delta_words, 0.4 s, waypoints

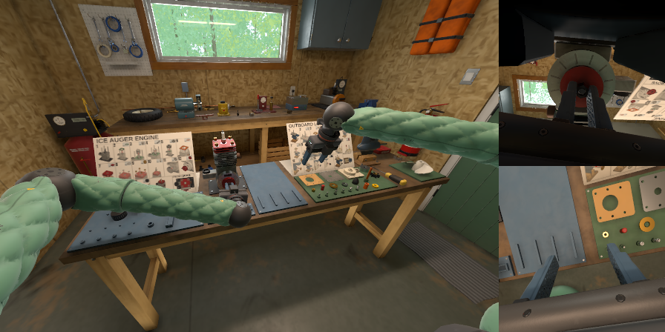R 262 325 603, -9 94 34, 97 0 25, 70. L -91 457 607, -26 14 96, -96 -15 -24, 16. Base. Camera 518, 0 50 86, 100 0 0

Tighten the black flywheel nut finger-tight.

R right 1 L right 1 down 1 tipnear 13 cw 8 tipleft 50 close 8 B500500500
